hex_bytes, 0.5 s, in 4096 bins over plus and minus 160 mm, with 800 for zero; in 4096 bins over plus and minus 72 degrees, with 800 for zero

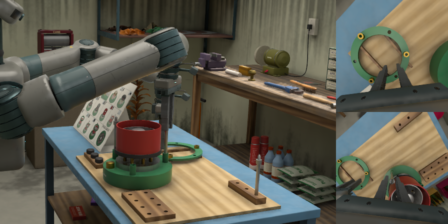R 13 455 1792, 0 100 0, -36 0 -93, 26. L 2 585 2012, 0 100 0, -14 0 -99, 33. Base. Camera 646, 1 22 98, 100 -4 0

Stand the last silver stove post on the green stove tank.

8428145228008007F9CB7800800800800800800BDC800800800
